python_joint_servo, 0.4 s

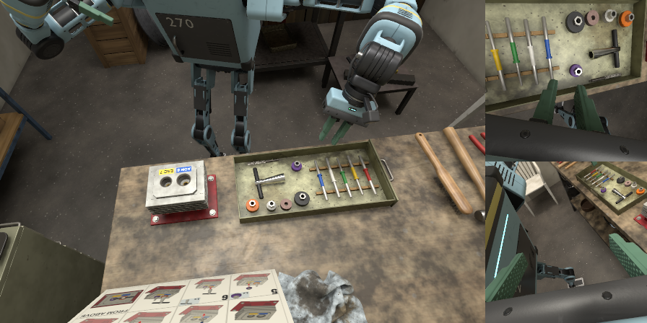R joints 87 37 -21 127 -62 87 6, 312 -99 382, -11 82 -56, 99 2 -16, 110. L joints -47 93 69 102 -78 74 16, 446 480 151, 26 -26 -93, 0 -96 27, 24. Torso joints 464. Base. Camera 913 393 720, -51 -17 -84, -24 97 -5
right.servo_j([1.511, 0.648, -0.375, 2.215, -1.075, 1.526, 0.107])
right.gripper.move(0.110)
left.servo_j([-0.815, 1.617, 1.199, 1.788, -1.354, 1.288, 0.279])
left.gripper.move(0.024)
torso.move(0.464)
base.move(0.000, 0.000, 0.000)

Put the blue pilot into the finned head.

right.servo_j([1.507, 0.649, -0.374, 2.215, -1.074, 1.526, 0.105])
left.servo_j([-0.909, 2.088, 1.000, 1.267, -1.223, 1.375, 0.388])
